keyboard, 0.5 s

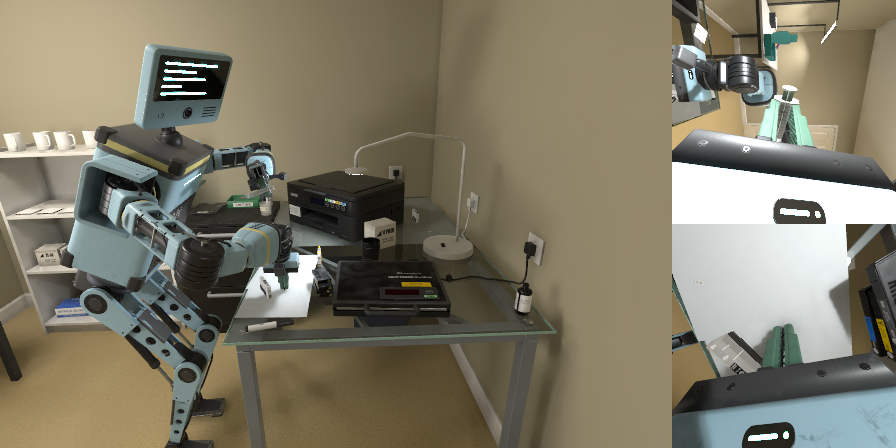R -191 600 1079, 0 97 26, 100 1 -2, 4. L -243 293 1164, 30 7 -95, -22 -97 -14, 16. Base. Camera 621, -1 34 94, 100 3 0

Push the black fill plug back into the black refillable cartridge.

R> a9 r32 w1 x4 L> d6 r12 w34 i6 q13 j15 x16
